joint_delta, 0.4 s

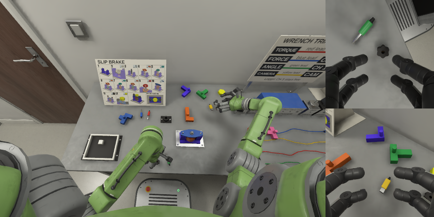R joints 35 -4 53 49 84 -106 47, 588 -315 119, 55 55 -62, 70 -71 0, 39, tips 19 -28 130, 18 27 130, -18 28 130, -18 -27 131. L joints -39 -50 60 99 55 -141 64, 265 47 68, 0 0 -100, -87 50 -1, 37, tips 19 27 147, 18 -27 146, -18 -27 147, -18 27 147. Torso joints 731. Base. Head 2 57. Camera 102 2 764, 55 2 -84, 4 -100 0

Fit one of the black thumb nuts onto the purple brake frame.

R500500500500499500500501i500500500m500500500r500500500 L500493495507497504497501i500500500m500500500r500500499 B500500500
